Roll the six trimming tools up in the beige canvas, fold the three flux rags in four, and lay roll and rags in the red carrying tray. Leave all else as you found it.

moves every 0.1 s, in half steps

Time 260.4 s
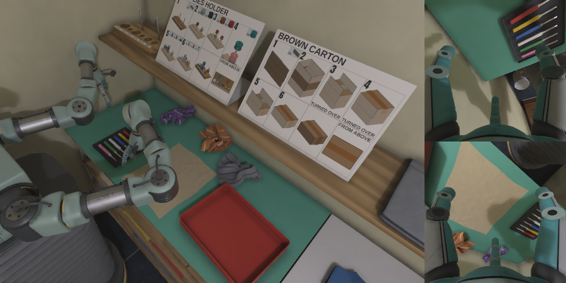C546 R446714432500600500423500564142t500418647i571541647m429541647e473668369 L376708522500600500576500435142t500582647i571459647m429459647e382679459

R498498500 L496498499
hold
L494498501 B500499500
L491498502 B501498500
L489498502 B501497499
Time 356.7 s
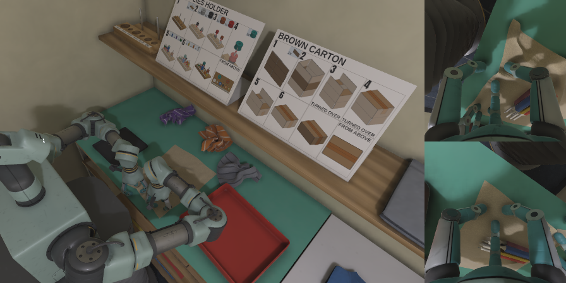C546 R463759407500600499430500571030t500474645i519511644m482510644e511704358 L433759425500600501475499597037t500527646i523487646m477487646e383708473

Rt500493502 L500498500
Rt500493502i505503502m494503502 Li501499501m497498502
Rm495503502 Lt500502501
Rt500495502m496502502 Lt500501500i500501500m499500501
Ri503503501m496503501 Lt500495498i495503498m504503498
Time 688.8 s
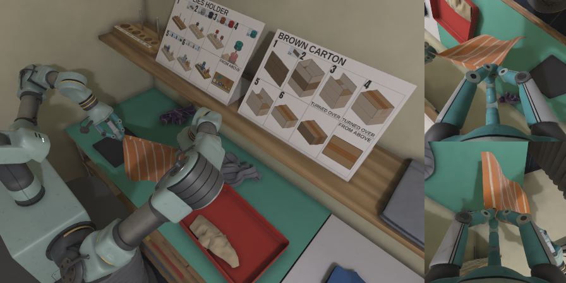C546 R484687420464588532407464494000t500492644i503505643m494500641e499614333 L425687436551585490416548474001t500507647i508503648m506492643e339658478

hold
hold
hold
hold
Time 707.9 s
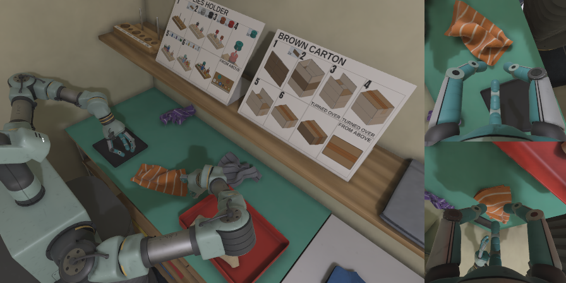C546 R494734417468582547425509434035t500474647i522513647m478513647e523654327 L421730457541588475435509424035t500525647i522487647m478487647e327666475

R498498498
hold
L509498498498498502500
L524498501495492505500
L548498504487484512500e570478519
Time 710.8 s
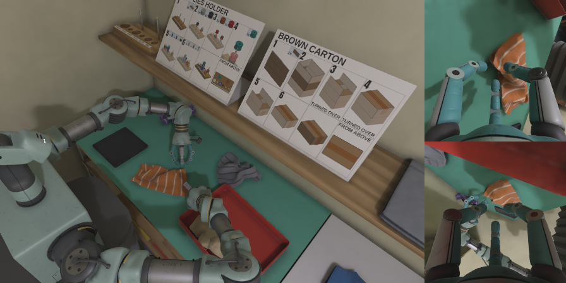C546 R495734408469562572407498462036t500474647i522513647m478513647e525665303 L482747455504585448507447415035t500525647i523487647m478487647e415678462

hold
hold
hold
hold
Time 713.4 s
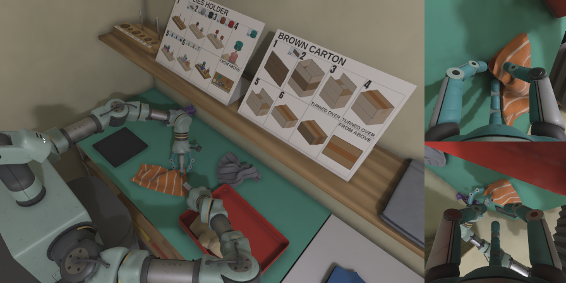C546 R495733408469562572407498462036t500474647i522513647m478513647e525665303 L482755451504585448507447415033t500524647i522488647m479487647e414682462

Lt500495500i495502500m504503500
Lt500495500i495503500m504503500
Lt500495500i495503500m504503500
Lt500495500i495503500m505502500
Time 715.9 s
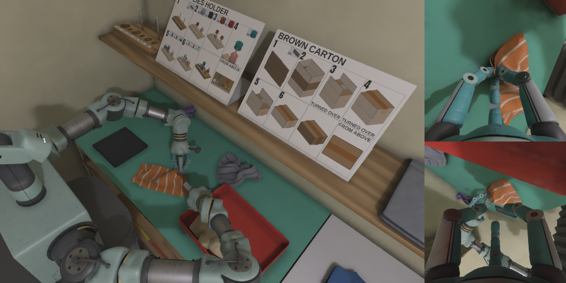C546 R495733408469562572407498462036t500474647i522513647m478513647e525665303 L481752448506590456503456410000t500508648i504494648m492495648e411675465

L489444453530512486500
L489444455527512487500
L491444457525512489500
R496498499 L490444461520512490500
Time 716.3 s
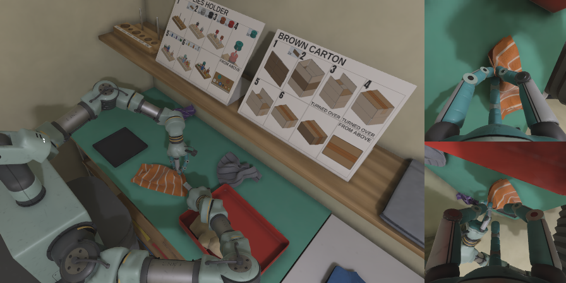C546 R495733408469562572407498462036t500474647i522513647m478513647e526665303 L480743441510595470494471404000t500508648i504494648m492495648e408662466

R495496497502498500500t500499500i501500500m499500500 L490444461518512492500
R496496491502494500500 L490442461516514493500
R497496485505488503500 L490442459513514495500
R498496481507482504500 L492440460513514497500
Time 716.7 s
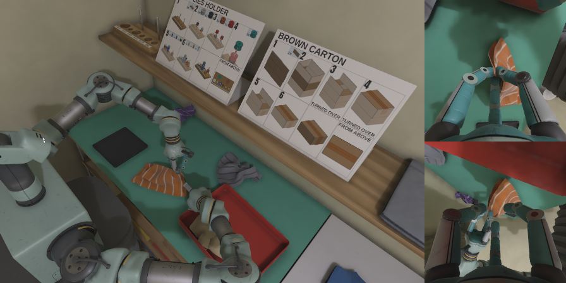C546 R495733407467561572408498460037t500473647i523513647m477513647e526668301 L479734435513597479486481403000t500508648i504494648m492495648e407652464

R499494477509478506500t500499500i501501500m499501500 L492440461511514496500
R501492474511474506500 L491440463511514496500
R503492474513472507500 L489440467509514496500e499450477
R505494477513472507500 L488440471509514496500
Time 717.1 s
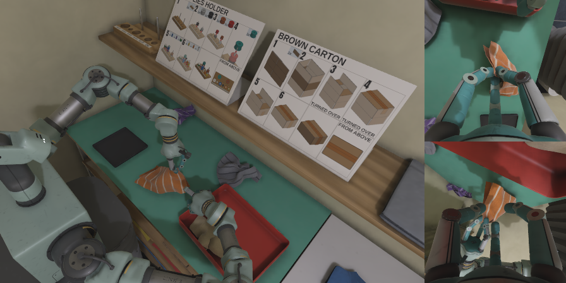C546 R495733403456556570415497448039t500472647i524514647m476514647e525678294 L478725429513598484478487403000t500508648i504494648m492495648e407644460

R506494479512472509500t500499500i501501500m499501500 L489438475507514495500
R510496484514472509500 L488436481507514495500
R513498488514472511500t500498500i502501500m498501500 L487436485505514497500
R516498491516470513500 L486434487505514497500
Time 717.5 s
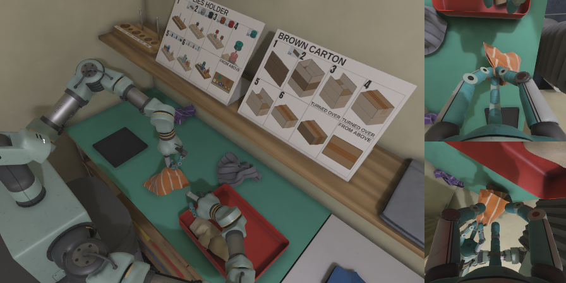C546 R497732399442548566424497435041t500471647i525515647m475515647e524685293 L476715426515598487471492405000t500508648i504494648m492495648e404636458

R516498493515470515500 L488436487505514497500
R515498495516474513500 L489442492503512496500
R513498497512480511500 L493454494503510496500
R506498499509486508500 L495470497
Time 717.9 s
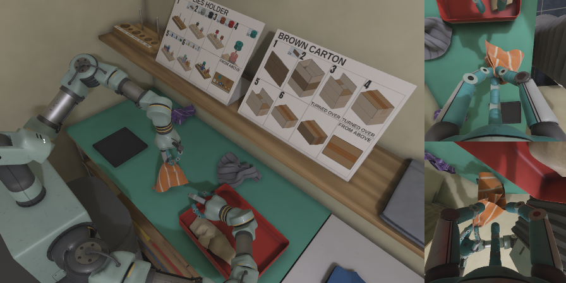C546 R499732398429538560435497424044t500470647i526515647m474515647e524690297 L475706424516598488464494407000t500508648i504494648m492495648e402631456

hold
hold
L496496499
R498496500
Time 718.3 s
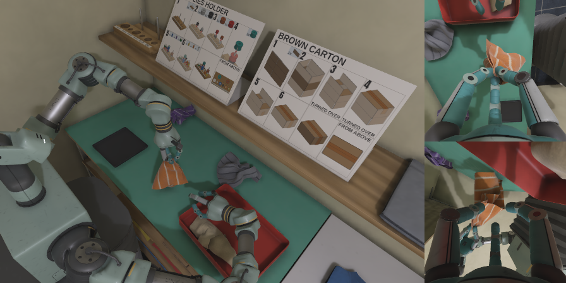C546 R500732398427536558437497422044t500470647i526515647m474515647e525691298 L475704424516598488463495407000t500508648i504494648m492495648e401630456

hold
hold
hold
R498496502 L498498502
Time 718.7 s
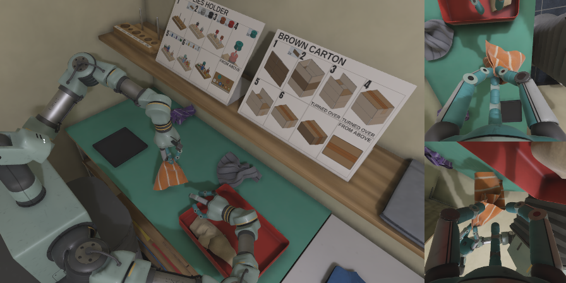C546 R500732398427536558437497422044t500470647i526515647m474515647e525691298 L475704424516598488463495407000t500508648i504494648m492495648e401630456

hold
L498498502
hold
hold
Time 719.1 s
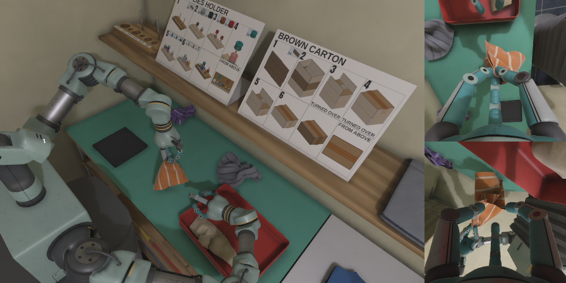C546 R500732398427536558437497422044t500470647i526515647m474515647e525691299 L475704424516598488463495407000t500508648i504494648m492495648e401630456

hold
hold
hold
R496498501
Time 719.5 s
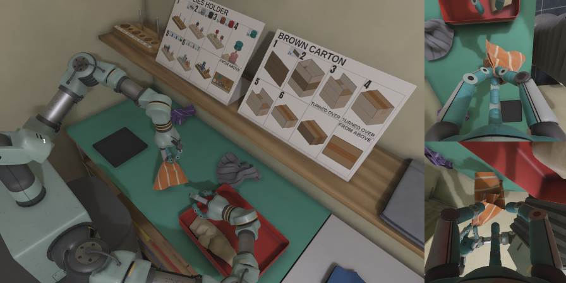C546 R500732398427536558437497422044t500470647i526515647m474515647e525691299 L475704424516598488463495407000t500508648i504494648m492495648e401630456

hold
hold
hold
hold
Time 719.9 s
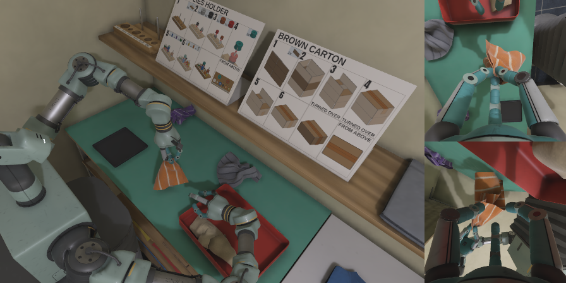C546 R500732399427536558437497422044t500470647i526515647m474515647e525691299 L475704424516598488463495407000t500508648i504494648m492495648e401630456

hold
hold
hold
R501494513502494500500
R506492530504486503500
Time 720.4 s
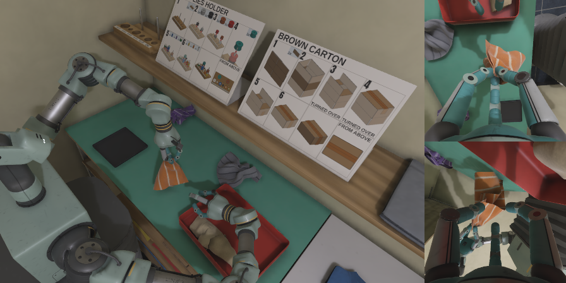C546 R500732399426535558438497422044t500470647i526515647m474515647e525691299 L475704424516598488463495407000t500508648i504494648m492495648e401630456

R510490549507474508500
R509490563508466510500
R506490567508462512500
R499490563508462510500
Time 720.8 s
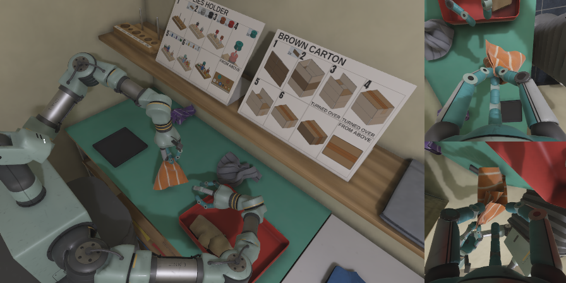C546 R502731407416530546452498413044t500470647i526515647m474515647e525694317 L475704424516598488463495407000t500508648i504494648m492495648e401630456

R492490556508464510500
R484490546508466510500
R476492538506468509500
R470494528504470509500
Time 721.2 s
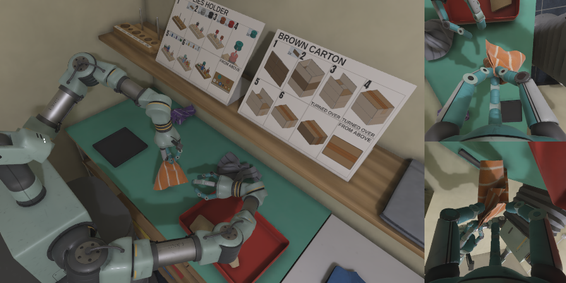C546 R501730415407523529470500405044t500470647i526515647m474515647e522696338 L475704424516598488463495407000t500508648i504494648m492495648e401630456

R463496521504472509500
R459496512502476509500
R458496504501480506500
R462496498501486504500
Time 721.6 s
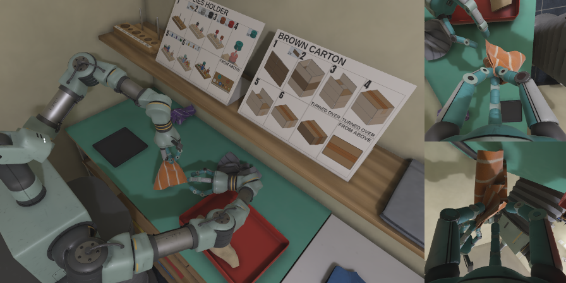C546 R494730418403518515485500401044t500470647i526515647m474515647e517697350 L475704424516598488463495407000t500508648i504494648m492495648e401630456

hold
R482498496500496502500
hold
hold
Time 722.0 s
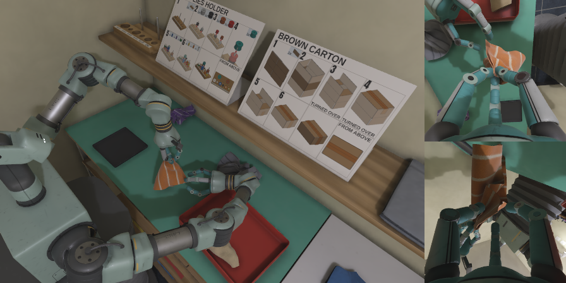C546 R492730417402517512488500401044t500470647i526515647m474515647e517698351 L475704424516598488463495407000t500508648i504494648m492495648e401630456

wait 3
R495496497
R493496494
hold
hold
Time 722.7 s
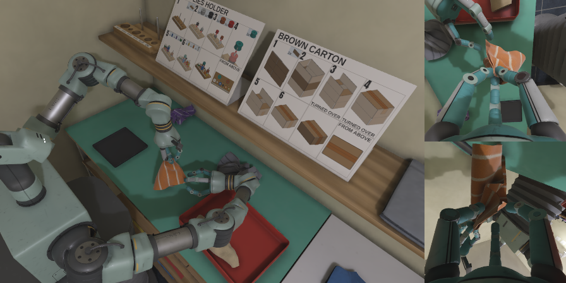C546 R492730417402517512488500401044t500470647i526515647m474515647e517698351 L475704424516598488463495407000t500508648i504494648m492495648e401630456

hold
hold
R490496498
R484496497
R477496495
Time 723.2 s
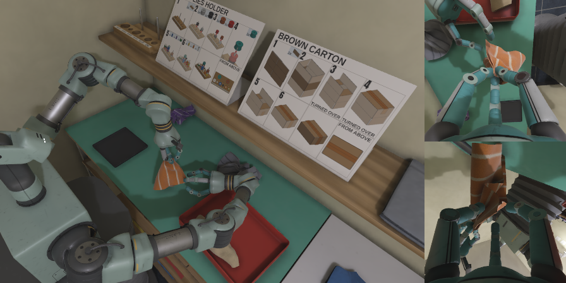C546 R491730417402517512488500401044t500470647i526515647m474515647e517698350 L475704424516598488463495407000t500508648i504494648m492495648e401630456

R471498494
R467496493
R466498495
R468496495
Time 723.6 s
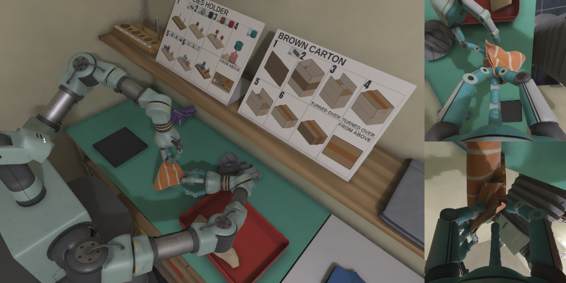C546 R487730416402517512488500401044t500470647i526515647m474515647e518698347 L475704424516598488463495407000t500508648i504494648m492495648e401630456

R474498497
hold
R490496498
hold
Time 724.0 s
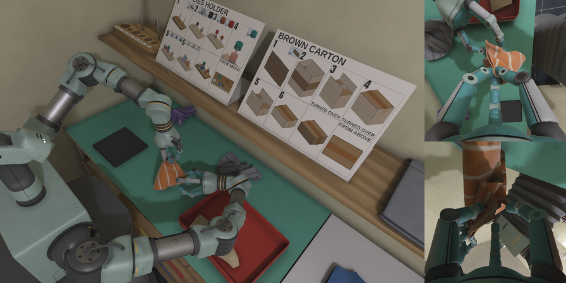C546 R484730416402517512488500401044t500470647i526515647m474515647e519699345 L475704424516598488463495407000t500508648i504494648m492495648e401630456

hold
hold
Rt500505500i495497500m505497500
hold
Rt500505500i494497500m505497500
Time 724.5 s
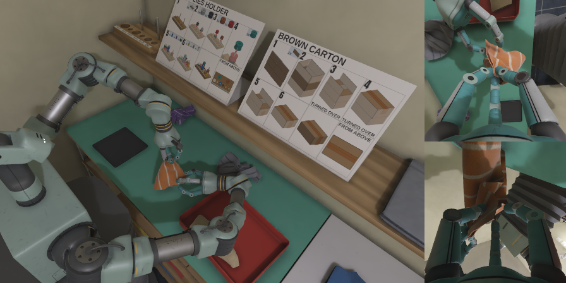C546 R484730416402517512488500401035t500475647i522513647m478513647e519699345 L475704424516598488463495407000t500508648i504494648m492495648e401630456

Rt500505500i494497499m505497499
Rt500505500i494497499m505497499
Rt500505500i495497500m505497500
Rt500505500i496497500
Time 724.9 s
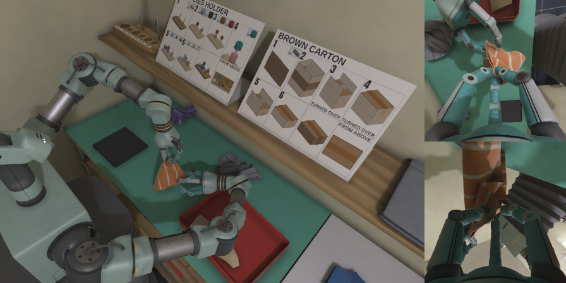C546 R484730416402517512488500401022t500481647i516509647m483510647e519699345 L475704424516598488463495407000t500508648i504494648m492495648e401630456

Rt500505500i496497500m504498500
Rt500505500i495497500m505497500
Rt500505500i495497500
Rt500505500i495497500m504497500
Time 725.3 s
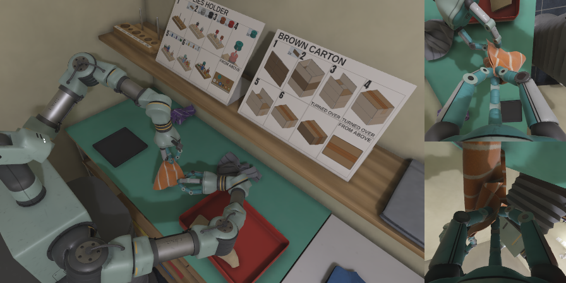C546 R484730416402517512488500401010t500487647i510506647m488507647e519699345 L475704424516598488463495407000t500508648i504494648m492495648e401630456

Rt500505500i495497500m505497500
Rt500505500i495497500m505497500
Rt500506499i494497499m505497499
Rt500507499i494496499m506496499
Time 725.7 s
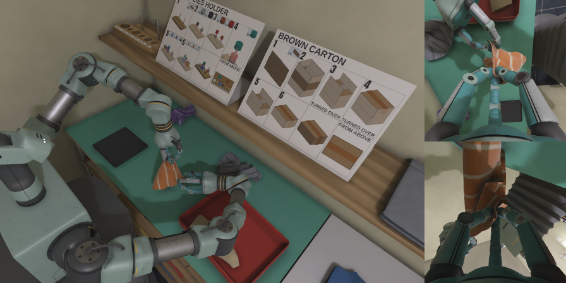C546 R484729416402517512488500401004t500489648i507506648m491506648e519699345 L475704424516598488463495407000t500508648i504494648m492495648e401630456

Rt500502499i493495499m506496499
Ri497497498m507495498
Rt500511495i489492493m510493494
Rt500522489i478486483m521487484
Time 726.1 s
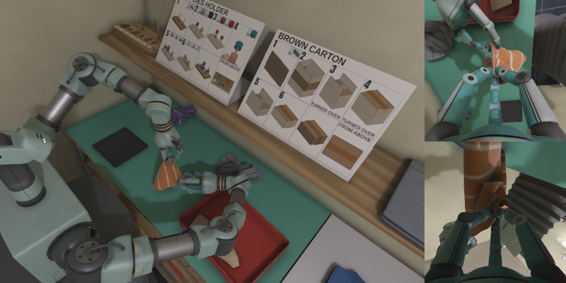C546 R484730416402517512488500401001t500489648i505505648m494505648e519699345 L475704424516598488463495407000t500508648i504494648m492495648e401630456

Rt500530481i468480471m531482472
Rt500531479i466478467m533480468
hold
Rm532479469
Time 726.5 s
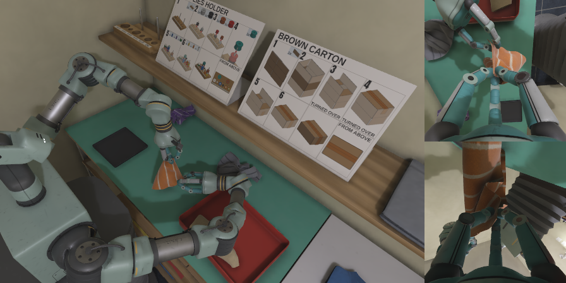C546 R484729416402517512488500401000t500490648i504505648m494505648e519699345 L475704424516598488463495407000t500508648i504494648m492495648e401630456

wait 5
R498498500
hold
hold
R496498497
hold
hold
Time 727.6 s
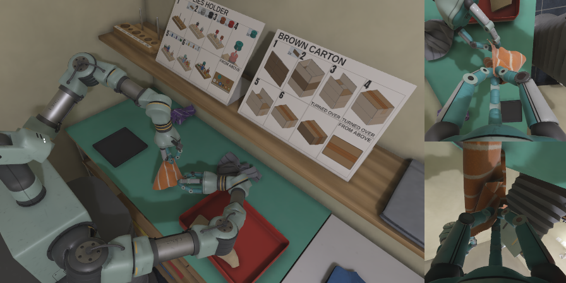C546 R484730416402517512488500401000t500490648i504505648m494505648e519699345 L475704424516598488463495407000t500508648i504494648m492495648e401630456

R499490494499502496500e504484499 L498492500499502496500
R504482489496506491500e512474482 L498486498498504491500
R510468482493510484500 L499480496495506487500
R515460477490514480500 L499476494493508482500
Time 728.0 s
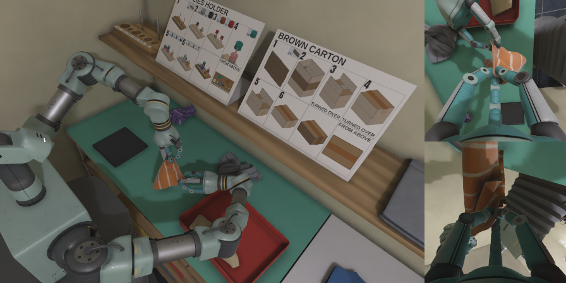C546 R485727415404522515484498401000t500490648i504505648m494505648e521695342 L476703424520597486461495408000t500508648i504494648m492495648e400630457

R518454473489516475500 L499472494492510478500
R518450471487518473500 L499472494491510476500
R518450471487518473500 L501472494491510476500
R518448473487518475500 L501474494490510478500
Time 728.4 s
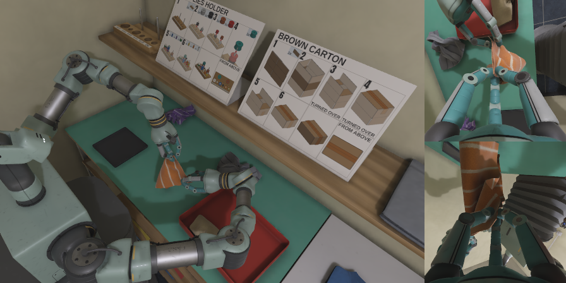C546 R488721411409535521476495403000t500490648i504505648m494505648e525686331 L476699423530593481456496410000t500508648i503494648m492495648e394632461

R518448473487516475500 L502474492490510478500
R517448475487516475500 L502474492491510476500
R516448475487516473500 L502474492491510476500
R516448475487518473500 L502474492491510476500
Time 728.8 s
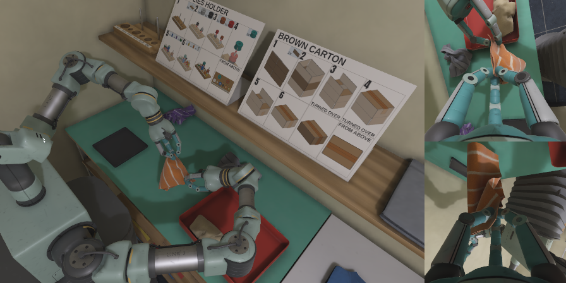C546 R492713407417550526466492406000t500490648i504505648m494505648e527676322 L477695421541587474450497413000t500508648i503494648m492495648e389635465

R516448475487518473500 L502474492491510476500
R516448475487518475500 L504474491491510476500
R515446477487516475500m532480469 L504476491491510476500
R515446477487518475500 L504476491491510476500
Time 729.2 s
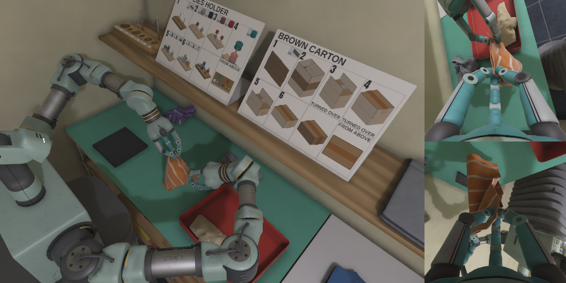C546 R496705403430565530454491412000t500490648i504505648m494505648e526667315 L479691419552579466445500417000t500508648i503494648m492495648e385639469

R513446476487518475500 L504476491491510476500
R513446476487518473500 L506476491491510476500
R513446478487516473500e486436487 L506478491490510478500
R513446478485516472500 L506478491490510478500
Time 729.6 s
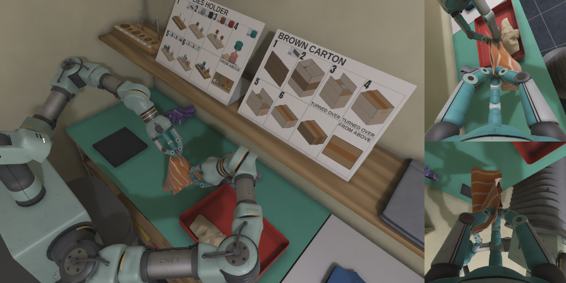C546 R499697399443576531444492417000t500490648i505505648m495505648e525657311 L481687418559569459440503420000t500508648i503494648m492495648e382644472

R513448478485516474500 L506480491490510478500
R512446480487518475500 L506478489491510476500e491534514
R512446480487518475500 L506478489491510476500
R512446480487518473500 L507478487493510476500
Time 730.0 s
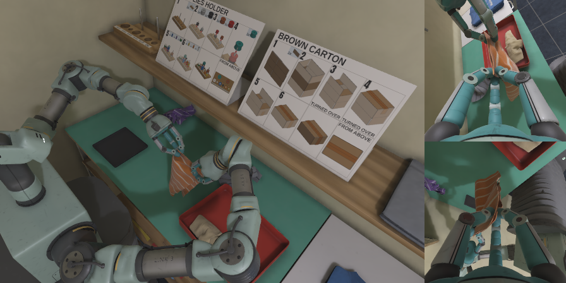C546 R501689396458586530435495424000t500490648i505505648m495505648e522648308 L483684416565559452437507423000t500508648i503494648m493495648e381649474

R510446480487518473500 L507480487493510476500
R510448480487516475500 L506482489492508478500
R508454483488514477500 L506484491492508480500
R507462487492512482500 L504486493493506484500
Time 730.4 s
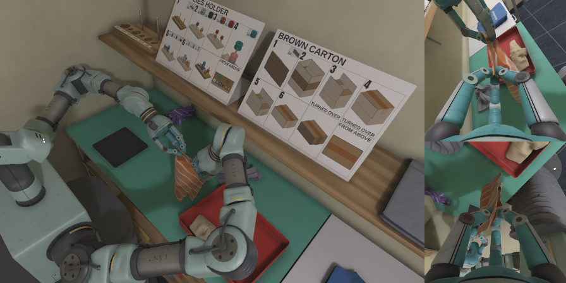C546 R503682393473592527428499430000t500490648i505505648m495505648e518639308 L485681413569548446434512426000t500508648i503494648m493495648e381655476

R504474491494508489500
hold
hold
hold
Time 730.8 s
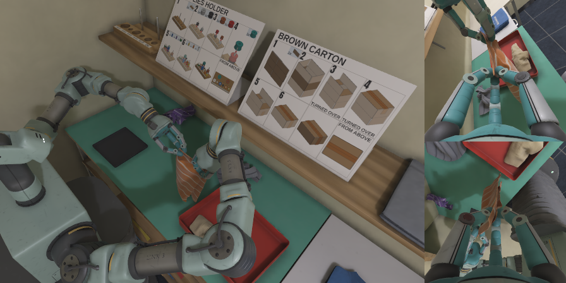C546 R504679392477594526427500432000t500490648i505505648m495505648e517636308 L485680413570545445434513426000t500508648i503494648m493495648e381657477

L496500501500500500500
hold
hold
hold
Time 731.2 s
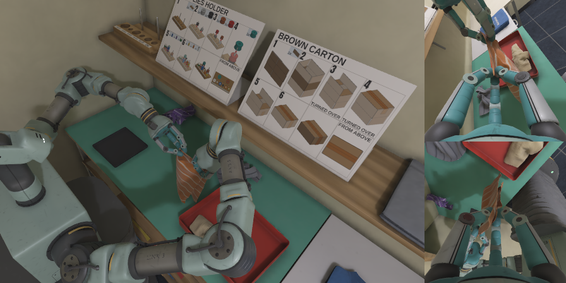C546 R504679392477594526427500432000t500490648i505505648m495505648e517636308 L485680413570545445434513426000t500508648i503494648m493495648e381657477

hold
hold
hold
hold
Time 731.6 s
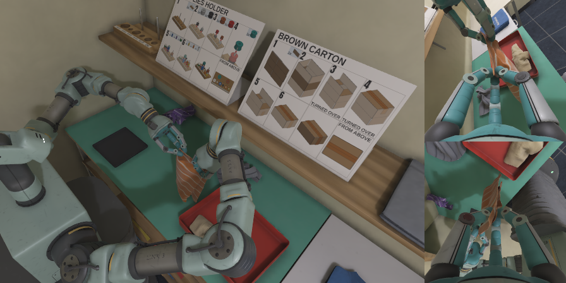C546 R504679392477594526427500432000t500490648i505505648m495505648e517636308 L485680413570545445434513426000t500508648i503494648m493495648e381657477

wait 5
B500498500
B500490500
B500475500
B500461500
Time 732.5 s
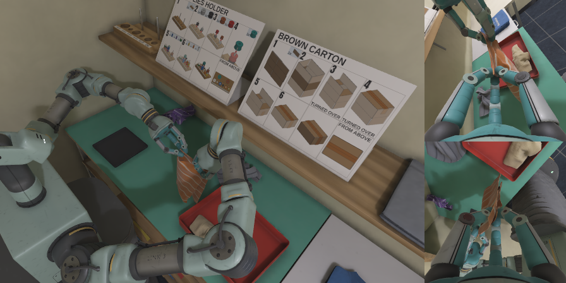C546 R506679391478594525427500432000t500490648i505505648m495505648e520636304 L487680411571544444434513426000t500508648i503494648m493495648e384657473

B500451500
L506500489 B500446500
B500447500
B500454500
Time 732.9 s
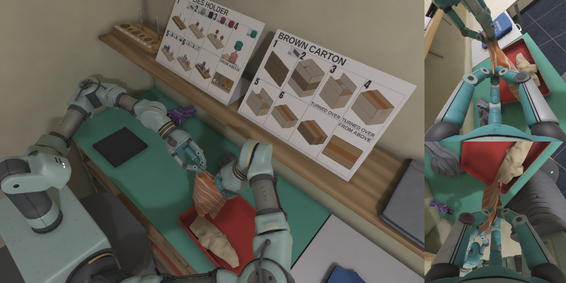C546 R524680373477594526426500432000t500490648i505505648m495505648e536636289 L505680393570545445434513426000t500508648i503494648m493495648e400657458

B500467500
B500482500
hold
R491496506
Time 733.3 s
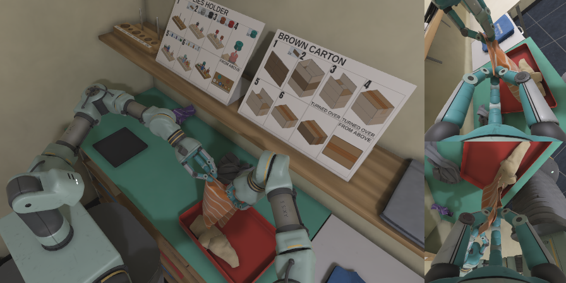C546 R530679367477594526426500432000t500490648i505505648m495505648e542636283 L511680387570545445434513426000t500508648i503494648m493495648e405658452

hold
hold
hold
hold
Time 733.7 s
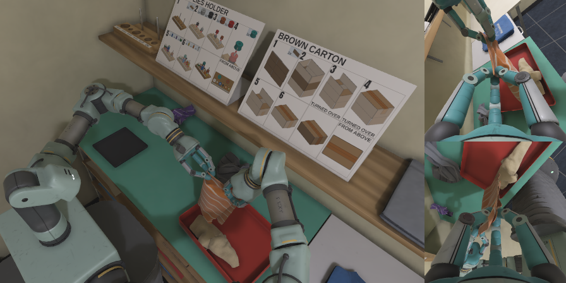C546 R529679368477594525427500432000t500490648i505505648m495505648e542636283 L510680388570545445434513426000t500508648i503494648m493495648e406658452

hold
hold
hold
R496498501 L496498499500500500500
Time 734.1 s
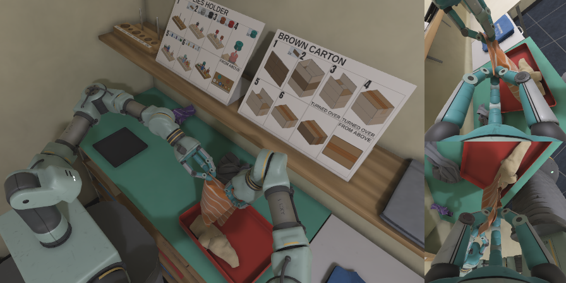C546 R529679367477594526427500432000t500490648i505505648m495505648e542636283 L511680388570545445434513426000t500508648i503494648m493495648e406657452

hold
R498498498
L496498499
hold
